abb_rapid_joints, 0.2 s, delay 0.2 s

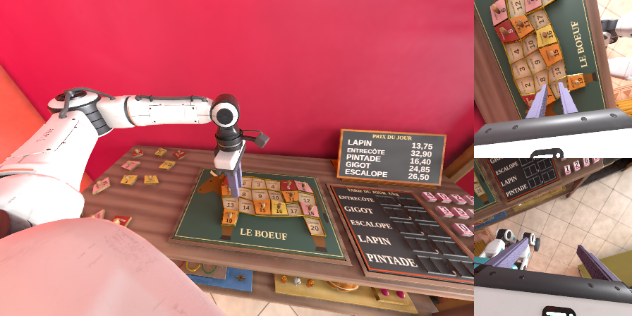R joints -5 115 31 109 -57 103 -149, 335 -382 269, 0 0 -100, 0 -100 0, 128. L joints 97 62 -95 116 94 -85 -16, 418 253 74, 5 -8 -100, -94 -35 -2, 28. Torso joints 266. Base. Head 36 38. Camera 140 51 467, 64 46 -62, 59 -81 0
T_ROB_R: MoveAbsJ [-4.9,114.9,30.9,109.3,-57.3,103.4,-148.7], vmax, fine, tool0;
T_ROB_R: g_MoveTo 128.0;
T_ROB_L: MoveAbsJ [97.2,61.9,-94.5,115.9,94.5,-84.7,-15.5], vmax, fine, tool0;
T_ROB_L: g_MoveTo 28.5;
Set_torso [265.5];
Set_base [0.0,0.0,0.0];
Set_head [36.0,38.0];

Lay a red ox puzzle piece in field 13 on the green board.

T_ROB_R: MoveAbsJ [-4.9,114.9,30.9,109.3,-57.3,103.3,-148.7], vmax, fine, tool0;
T_ROB_L: MoveAbsJ [97.2,82.4,-93.1,128.8,95.1,-87.7,-23.7], vmax, fine, tool0;
Set_head [35.8,38.0];
